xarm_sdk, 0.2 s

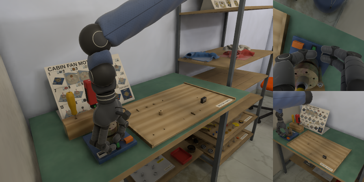R 643 91 44, 0 0 -100, -34 94 0, 10, tips 0 -16 155, 15 16 160, -15 17 160. Base. Camera 193 267 445, 78 -50 -39, -56 -82 -7
arm.set_servo_cartesian([643.2, 91.2, 44.5, -180.0, -0.1, -160.3])
arm.set_gripper_position(55)
arm.move_thumb(0.0, -15.8, 155.3)
arm.move_index(15.2, 16.1, 159.8)
arm.move_middle(-15.2, 16.9, 160.5)
base.move(0.0, 0.0, 0.0)

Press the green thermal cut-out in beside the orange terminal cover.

arm.set_servo_cartesian([642.2, 90.6, 35.2, -180.1, -0.2, -160.3])
arm.set_gripper_position(78)
arm.move_thumb(0.0, -19.8, 160.1)
arm.move_index(15.2, 16.3, 159.9)
arm.move_middle(-15.2, 17.0, 160.4)
